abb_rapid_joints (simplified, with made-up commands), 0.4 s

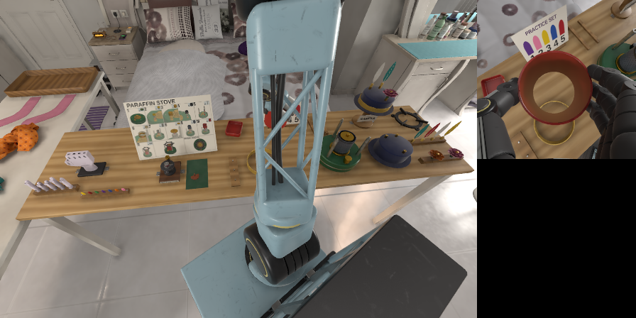R joints 6 12 -29 132 106 -17 14, 506 -403 294, 23 -59 -77, -93 -38 2, 101, tips 0 -65 176, 30 54 178, 0 59 178, -30 54 178. Torso joints 566. Base. Camera 2 160 871, 50 -35 -79, -57 -82 0
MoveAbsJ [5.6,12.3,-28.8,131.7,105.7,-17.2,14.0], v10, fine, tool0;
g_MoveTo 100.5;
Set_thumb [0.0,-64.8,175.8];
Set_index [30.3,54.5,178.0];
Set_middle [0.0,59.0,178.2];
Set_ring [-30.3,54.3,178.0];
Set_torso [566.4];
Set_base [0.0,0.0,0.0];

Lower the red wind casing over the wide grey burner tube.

MoveAbsJ [18.1,15.0,-30.4,126.3,117.9,-18.0,3.2], v400, fine, tool0;
g_MoveTo 85.6;
Set_thumb [0.0,-44.6,175.4];
Set_index [30.3,43.6,177.2];
Set_middle [0.0,47.3,178.1];
Set_ring [-30.3,42.4,177.1];
